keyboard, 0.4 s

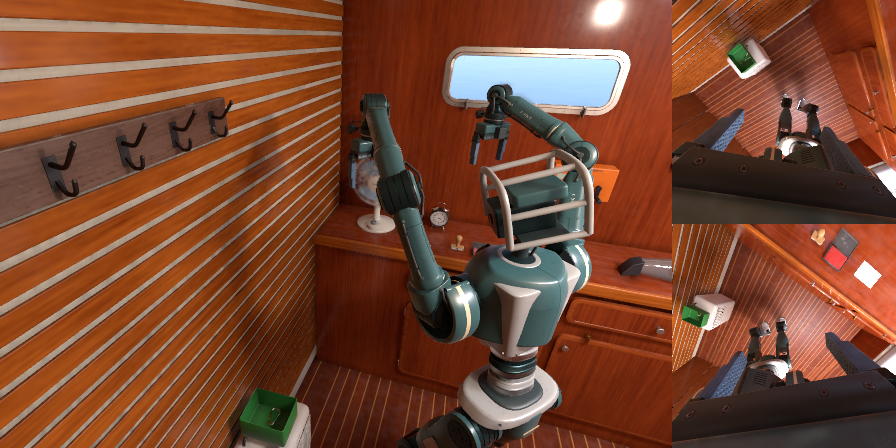R 517 366 1210, 0 100 0, 90 0 44, 110. L 102 372 1005, 0 100 0, 89 0 46, 106. Camera 1801, 1 46 89, 100 -1 0

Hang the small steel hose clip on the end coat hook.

L> a33 f59 s13 k1 q12 j2 x8
